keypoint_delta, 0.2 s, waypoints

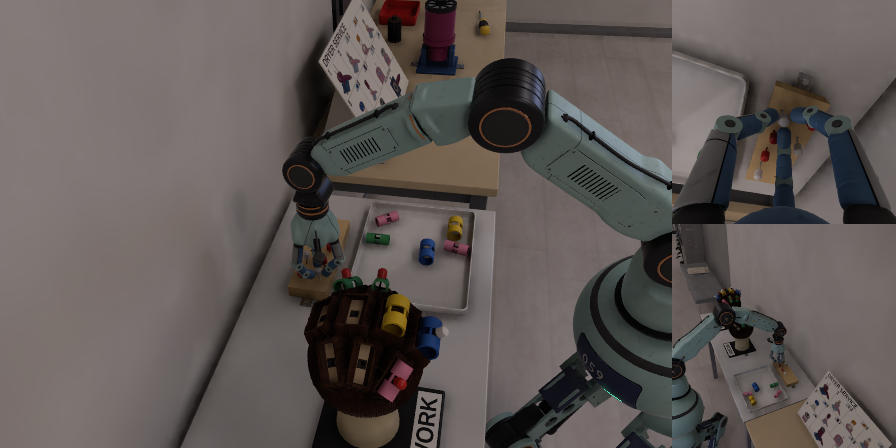R -82 846 843, -1 100 0, -92 -1 39, 18, tips 0 -16 147, 15 8 147, -15 9 146. Base. Camera 867, -4 65 75, 100 5 0

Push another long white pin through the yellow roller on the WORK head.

R500500501493500504508500497t500504500i496498500m504498500
